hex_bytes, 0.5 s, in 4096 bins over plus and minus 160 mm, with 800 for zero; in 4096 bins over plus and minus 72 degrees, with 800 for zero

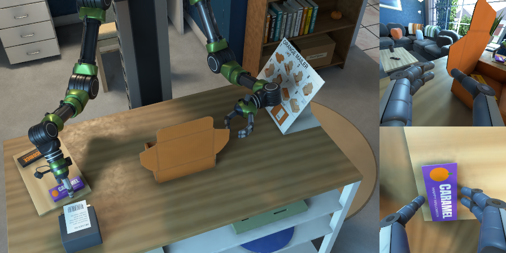R -480 1212 936, 0 100 0, -58 0 82, 70, tips 0 -44 145, 12 43 147, -12 43 147. L 150 1088 1091, -42 16 -89, -90 0 43, 31, tips 0 24 145, 12 -24 146, -12 -24 147. Base. Camera 1241, -1 70 72, 100 2 0

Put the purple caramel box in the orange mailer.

7FE7FC805800800800A1480089D800800766800800765800800800800800800800C16800800800800800800800800800800800800
